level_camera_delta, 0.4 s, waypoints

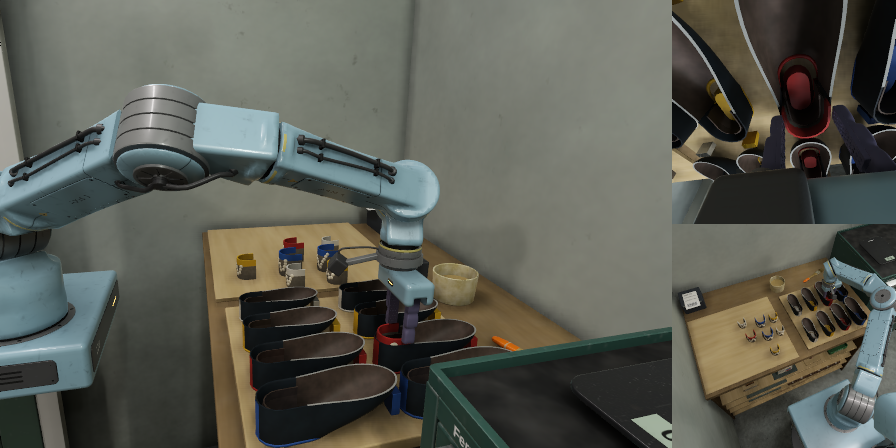R 99 332 639, -3 100 -2, 29 -1 -96, 49. Camera 416, 1 28 96, 100 -3 0

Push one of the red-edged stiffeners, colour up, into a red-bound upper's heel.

R500498502500500500511
